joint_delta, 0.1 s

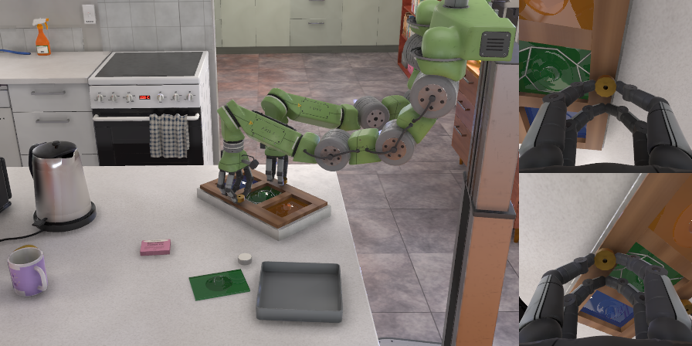R joints -22 0 73 35 127 138 62, 520 -21 64, 0 -1 -100, 3 100 -1, 23, tips 19 -20 146, 18 19 146, -18 5 142, -18 -6 142. L joints -9 29 34 46 55 -141 -58, 626 115 66, 0 0 -100, 51 86 0, 23, tips 18 19 146, 18 -20 146, -18 -5 141, -18 6 141. Torso joints 780. Base. Camera 229 1769 918, 17 -89 -42, -98 -19 -1

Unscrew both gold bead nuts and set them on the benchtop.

R489499532452521468253485t500513495i500480493m500496498r500504498 L508488540461478526752485t500488496i500518494m500502499r500498499 B500500500
